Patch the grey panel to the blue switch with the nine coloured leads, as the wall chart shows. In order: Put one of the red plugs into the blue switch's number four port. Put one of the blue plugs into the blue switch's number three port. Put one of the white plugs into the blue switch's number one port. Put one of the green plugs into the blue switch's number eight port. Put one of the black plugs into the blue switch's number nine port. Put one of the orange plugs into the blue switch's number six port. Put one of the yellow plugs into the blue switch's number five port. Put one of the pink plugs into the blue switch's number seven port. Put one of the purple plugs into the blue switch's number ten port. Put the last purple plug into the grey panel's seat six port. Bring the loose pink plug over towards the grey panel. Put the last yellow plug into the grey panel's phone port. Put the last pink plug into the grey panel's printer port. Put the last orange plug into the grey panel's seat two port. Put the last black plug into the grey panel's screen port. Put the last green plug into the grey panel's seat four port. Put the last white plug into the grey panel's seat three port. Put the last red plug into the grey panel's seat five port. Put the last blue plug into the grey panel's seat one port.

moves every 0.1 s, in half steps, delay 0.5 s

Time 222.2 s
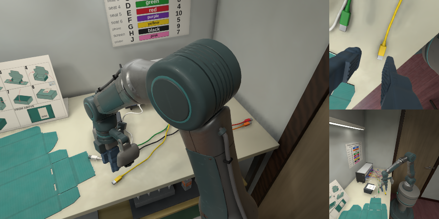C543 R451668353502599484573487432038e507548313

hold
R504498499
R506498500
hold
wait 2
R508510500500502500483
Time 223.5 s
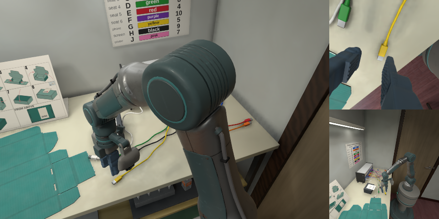C543 R452671353502599484575488435038e506549313

R503520500
R501514501
R500510500
R500504500
R500504500500500500492
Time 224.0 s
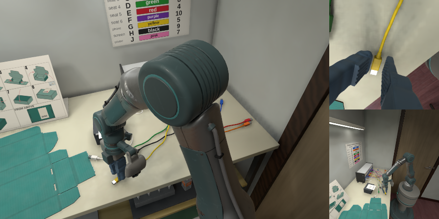C543 R456681353502599484573488432021e504550317

hold
hold
hold
R500504500500500503493
R500504500500500503493
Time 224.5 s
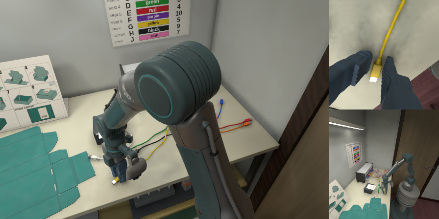C543 R456684353502599484572488432021e502552319

R500504500501500501494
hold
R500496500
R500478500
R501462499
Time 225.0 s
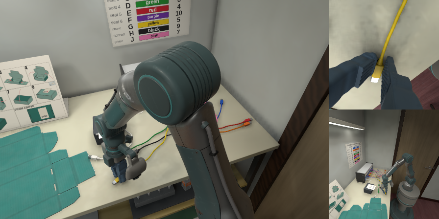C543 R456684353502599484572487432013e502552319

R503454497
R503464497
hold
hold
hold
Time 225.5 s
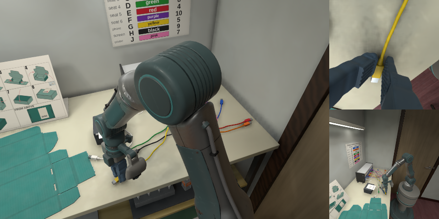C543 R455683354502599484572488432012e503551318

hold
R506482506500506500500
R508466511500512500500
R514444520497522500500
R519428526499532499500
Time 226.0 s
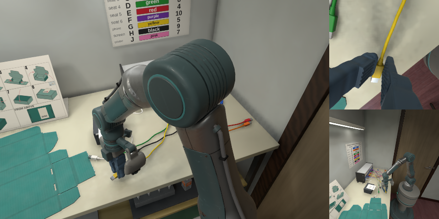C543 R455676353501599484572488432012e506549315

R522416532498536499500
R523414532498536499500
R525420535498536499500
R526428540498538499500
R529438547496538498500
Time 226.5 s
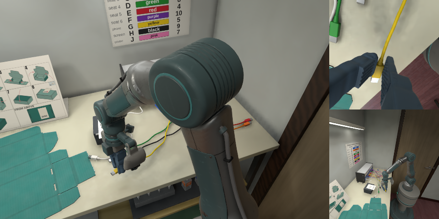C543 R457670356500599484566488426012e510548313

R534448552498536499500
R539462558498536499500
R541472563498538500500
R543484570498538500500
R548494575500536500500
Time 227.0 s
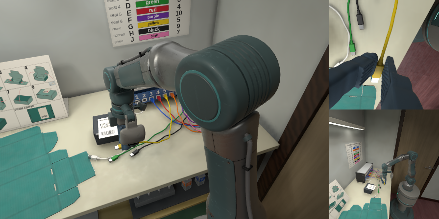C543 R463649365495598483537486408012e518545309

R549500577500536498500
R550500578500538498500
R549502579500538500500
R550502580500536500500
R550500580500536500500
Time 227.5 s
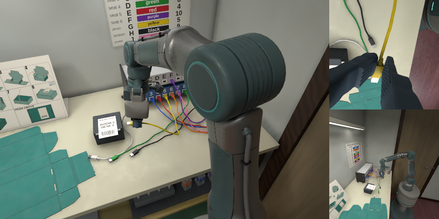C543 R471640380490598483507483402012e521546314

R550500578500536500500
R549500577500538500500
R548502579498538501500
R549502580499538503500
R550502580501536502500
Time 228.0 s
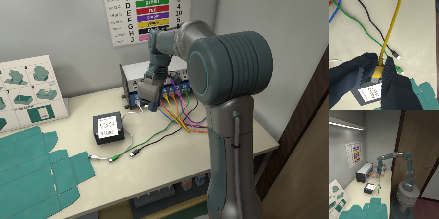C543 R485641403484598486470482406012e522550326

R550502578500536500500
R546504577500538500500
R543510577501538501500
R539516576502536501500
R531526571502534501500
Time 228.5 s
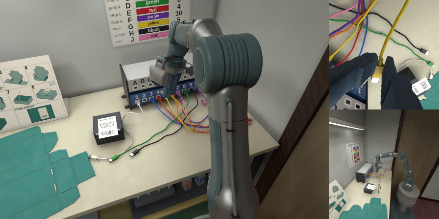C543 R498641425479597490440479422012e526556340

R524534564502532501500
R514532550502528501500
R507528538500520500500
R501518530500510500500
R496510522502504501500
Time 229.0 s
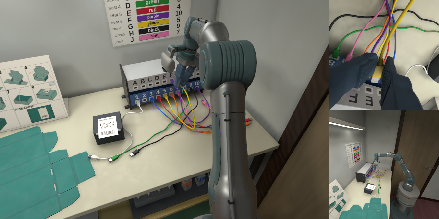C543 R510644446476597497418478447012e531566354

R496502511
hold
hold
R499498497
hold
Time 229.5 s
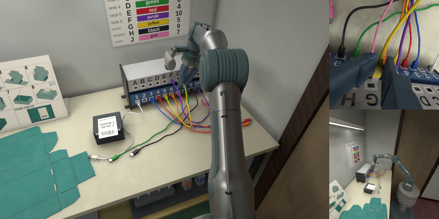C543 R513652459475597501409477466012e532575364

hold
R497496497
hold
R497498497
hold
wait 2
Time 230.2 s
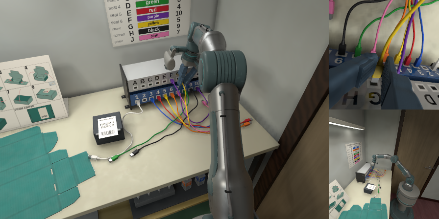C543 R513653461475597503409477466012e532577365

R497496501499502502500
R497498503
R498498506
R498498506
R496498505
R496498505
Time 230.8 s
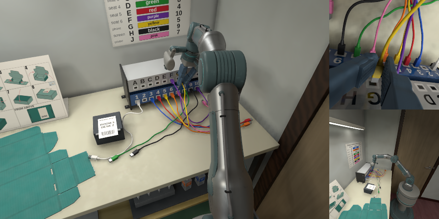C543 R512653461475597503409477466012e532576365

R497498503
hold
hold
R495498509
R492500516502502501500
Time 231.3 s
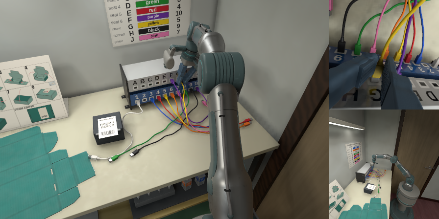C543 R512653463474597502409476467012e532579367

R490500522504502501500
R490500524
hold
hold
R497500510
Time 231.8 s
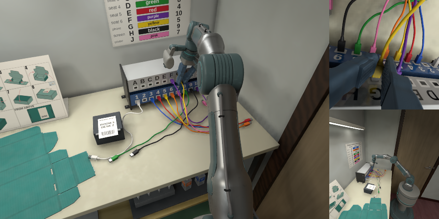C543 R511653464474597502409476467012e532580368

R498500506
R500500500502500501500
R501500496
hold
hold
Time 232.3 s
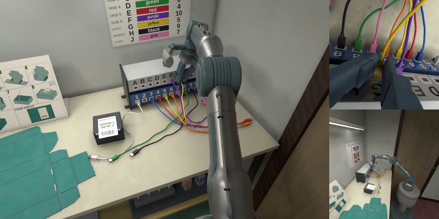C543 R511653466474597502409476467012e531583371

R499500496498500499510
R499500496498500499503
R499496496
R499486496
R500470494501500498500
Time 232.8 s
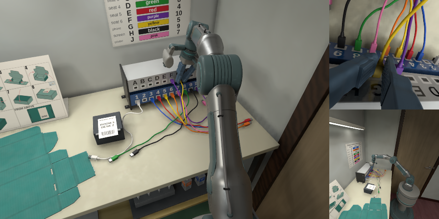C543 R511653466474596503409476467012e531581369

R499452489503500497500
R494442481508500496500
R471448467513502492500
R443458456519502487500
R420472455522502484500
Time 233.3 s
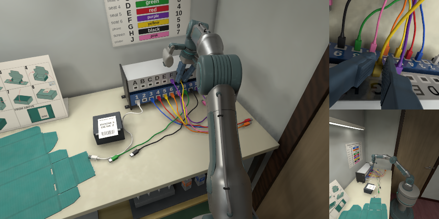C543 R511651465474596502409476467015e531581369

R413488458522502484500
R416520467517502487500
R426548476514502490500
R443574488508502494500
R456584493
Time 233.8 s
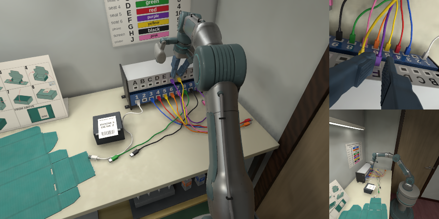C543 R503640458481597513407486466015e527569358

R465588496
R471582498
R480560497
R486538497
R494516498
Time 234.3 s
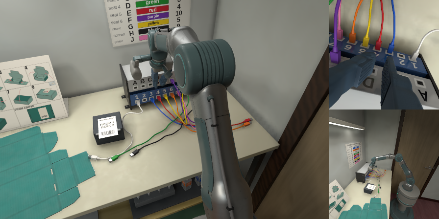C543 R484651452491596526406500467015e517562347

hold
R503496499
hold
hold
hold
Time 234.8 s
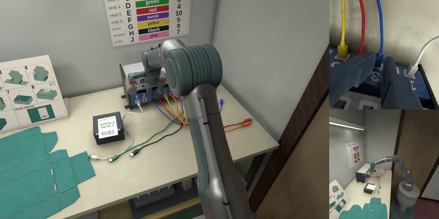C543 R477668452491596526406500467015e512567352

hold
R503496499
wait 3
R500508500
R499518502
R499522504
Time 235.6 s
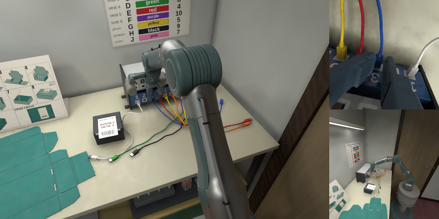C543 R478668452490596526406500467015e512567353

R499520504
R499522502
R499520502500500500497
R501510503
R502502501
hold
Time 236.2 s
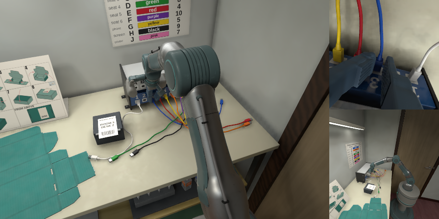C543 R477672453490596526406500467015e512569354

hold
R503498499500500500493
R503498499500500500493
R501498498500500500493
hold
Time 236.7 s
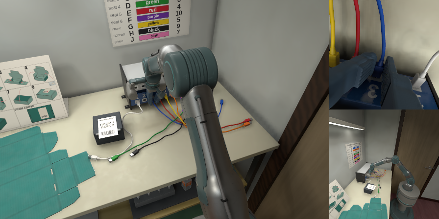C543 R477675454490596526406500467014e511571356

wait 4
R501500498
hold
hold
R499500504502500501500
R497500509
R495500515504500499500
R493500521
hold
R493502519506500502500
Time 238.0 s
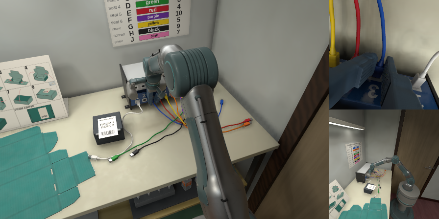C543 R477675454490596525406499466013e511571356

R495500513504500501500
R497500508
R499500502
R501500496
R501500496501500498500
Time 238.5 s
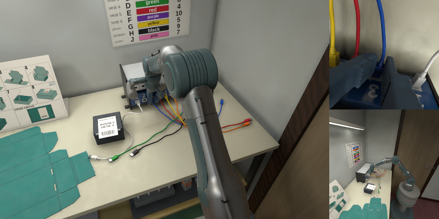C543 R477675454490596525406499467013e511572357

hold
hold
R501500496500498500510
R501500496500500500503
R499498496501500498500
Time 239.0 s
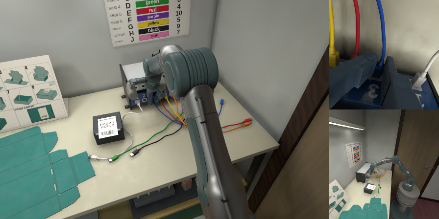C543 R477675454490596526406499467013e511571356

R500484494
R502468488
R512440479
R526420473
R541452493
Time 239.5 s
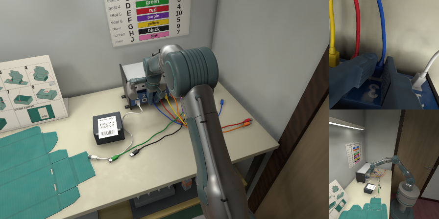C543 R477675454489596526406499467013e511571356

R545496516
R534520525
R517524519
R506516508
hold
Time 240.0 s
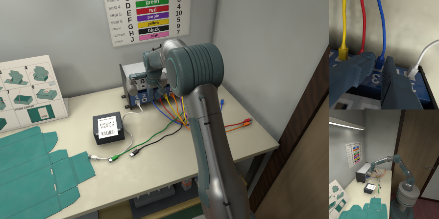C543 R479668451490596526406499467016e514565351

hold
hold
hold
hold
R499506502
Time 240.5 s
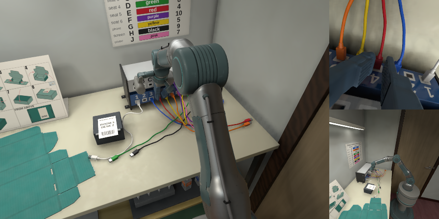C543 R486669455490596526406499466016e516568354

R498516506
R498520506
R497520503
R497520503
R498518506500500500497
R501510504
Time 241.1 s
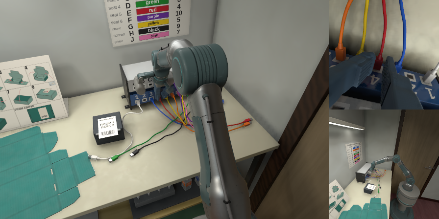C543 R486670455490596526406500467016e516568354

R502502501
hold
hold
R501498498500500500493
R501498498500500500493
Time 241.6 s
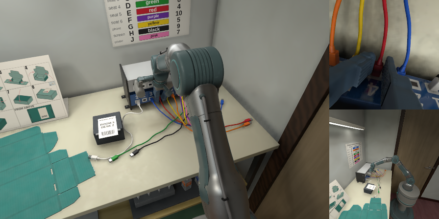C543 R485675457490596526406500467015e515571358

R501498498502500501493
hold
hold
hold
hold
hold
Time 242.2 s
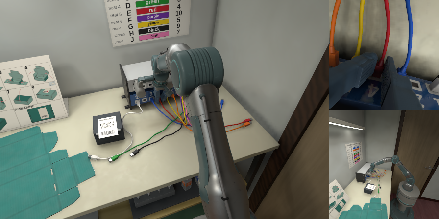C543 R486675457490596525406499466013e515571358

R499498504
R497498509
R495498515504500499500
R493500519
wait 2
R495500513
R497498508
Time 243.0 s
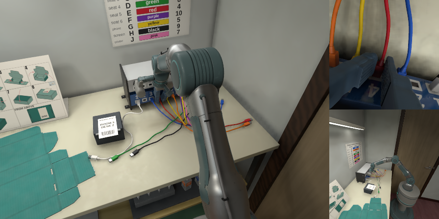C543 R486675457490596525406499467013e515572358

R499498502502500501500
R501498498
R501498498
hold
R501498498
hold
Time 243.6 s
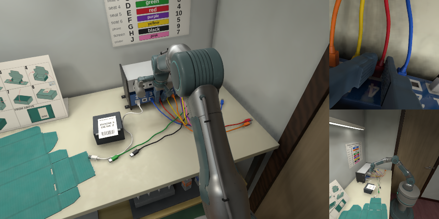C543 R486675457490596526406499467013e515572359

R501498498501500498510
R501498498501500498503
R499496497
R501484496502500501500
R501468492
R503444484499500502500
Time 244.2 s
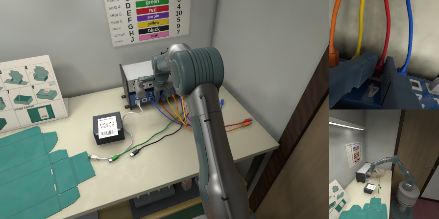C543 R486675457490596526406499467013e515571358

R507428479497498501500
R509414480496496501500
R513408481493496502500
R525406484491494501500
R544412486491494501500
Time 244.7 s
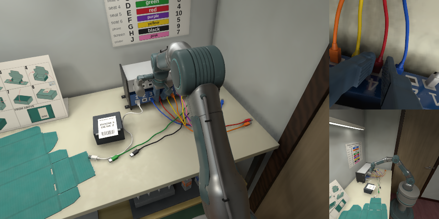C543 R485671456490596526406499466016e515570356

R569432494490494503500
R592458502488494502522
R605482508491494501500
R608496510491496501500
R608502511491496501500
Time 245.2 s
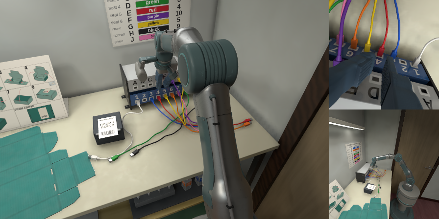C543 R490649451488597521407496463016e519563349

R608504512491496500500
R604510511494496499500
R601522510494496499500
R584548508494496499500
R567574507
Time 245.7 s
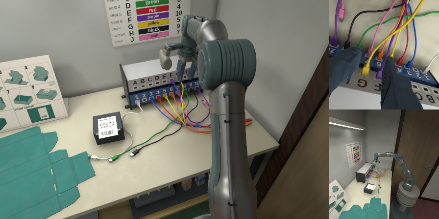C543 R515641453485598512409491459038e529563351

R540588504498498499500
R521588499
R507570499
R504546497
R502520496
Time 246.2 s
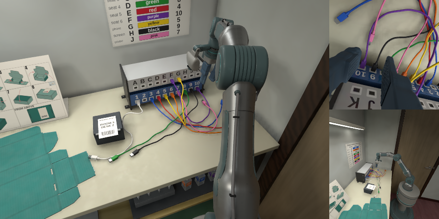C543 R540649456484599504411488456038e541570359

hold
hold
hold
hold
R496496498
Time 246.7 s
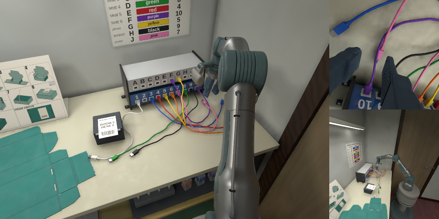C543 R545668457484599504411487455038e544576364

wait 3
R496504498500504496490
R493512497501510489500
R489526495501514485500
R489536495501516483500
R493544497500514485500
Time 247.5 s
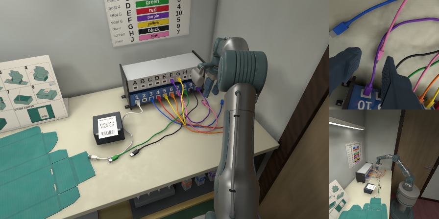C543 R545668457484599504411488456038e544576364

R495542496
R499534497
R501524498
R510514501
R521504505
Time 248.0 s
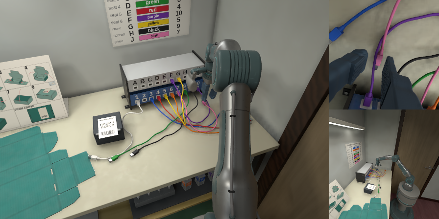C543 R543675457496600505406498465028e540576365

R531496509501502498500
R535496510
R531498509500500500500
R525494507
R516476503
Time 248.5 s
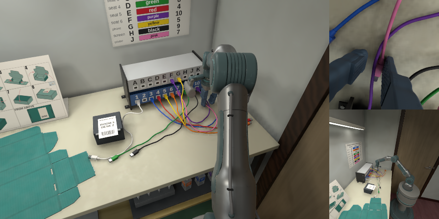C543 R545683457498600505406500467028e540579367

R506456500501502503510
R504444499502512511500
R507444498502520518500
R509456499503518518500
R504472499501512513500
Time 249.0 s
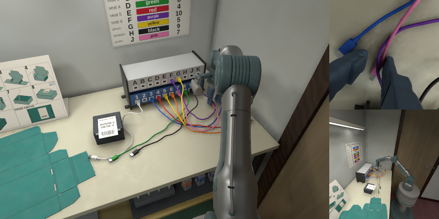C543 R552682460498600505405500467028e543582369

R502486498501506506500
hold
R498496498
hold
hold
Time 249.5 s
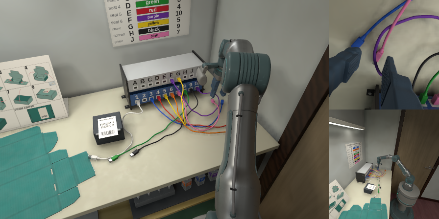C543 R554670460487599507403489478038e547578366

R498486498
R498476498
R498472498
R498478498
R498486498
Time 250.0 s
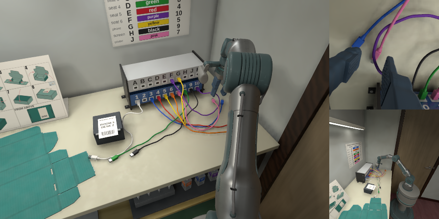C543 R555669460486599508403488480038e548578365

R498492498
hold
hold
hold
hold
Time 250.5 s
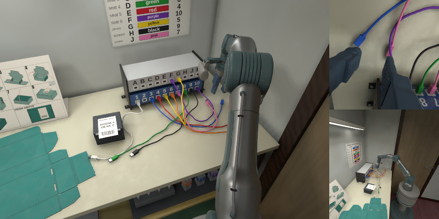C543 R555665460486599508403488480038e548577365

R487500495502502500476
R471502492504502503500
R449506488507502507500
R439510487508504510500
R435518487508504510500
